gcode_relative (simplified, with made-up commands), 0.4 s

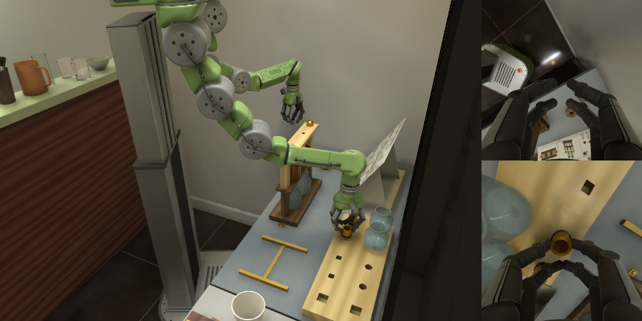R 541 -196 45, 0 0 -100, -100 -7 0, 24, tips 19 -21 147, 18 20 147, -18 7 142, -18 -4 142. L 412 445 153, 0 0 -100, 85 52 0, 14, tips 18 15 147, 18 -15 147, -18 -15 146, -18 15 146. Base. Camera 277 -1140 878, -7 86 -51, 100 5 -6

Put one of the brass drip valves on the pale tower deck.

T1 G91 G1 X-14.3 Y25.0 Z59.9 A0.0 B0.0 C0.0 S9.7
